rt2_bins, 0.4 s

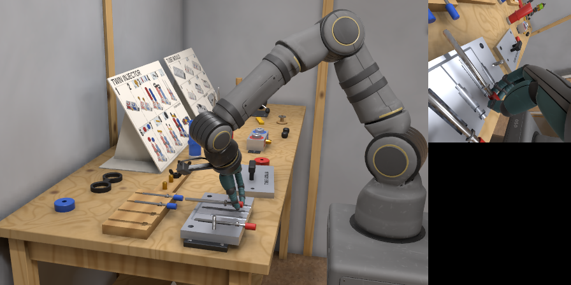R 373 25 55, -26 0 -97, 0 -100 0, 8, tips 13 29 104, 21 49 106, 5 50 105. Base. Camera 218 947 476, 21 -93 -29, -97 -23 2

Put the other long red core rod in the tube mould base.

0 111 124 128 128 128 128 255 128 128 128 128 128 128 128 128 128 128 128 128
